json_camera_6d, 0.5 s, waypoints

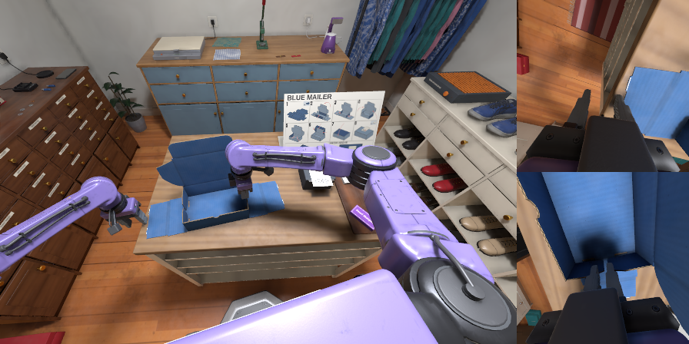R -52 79 710, 0 62 79, -22 -77 60, 15. L -449 183 702, 0 61 79, 97 -18 14, 44. Base. Head -16 52. Camera 1537, 0 -62 -79
{"right": {"position": [-0.052, 0.079, 0.710], "rotation": [-0.975, 0.173, -0.137, -0.221, -0.768, 0.601], "gripper": 0.015}, "left": {"position": [-0.449, 0.183, 0.702], "rotation": [-0.224, -0.770, 0.597, 0.975, -0.178, 0.136], "gripper": 0.044}, "base": [0.000, 0.000, 0.000], "head": [-0.274, 0.907]}

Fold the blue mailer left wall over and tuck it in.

{"right": {"position": [-0.052, 0.083, 0.718], "rotation": [-0.976, 0.172, -0.137, -0.219, -0.770, 0.600], "gripper": 0.015}, "left": {"position": [-0.442, 0.184, 0.703], "rotation": [-0.226, -0.767, 0.601, 0.974, -0.178, 0.140], "gripper": 0.044}, "base": [0.000, 0.000, 0.000], "head": [-0.274, 0.907]}
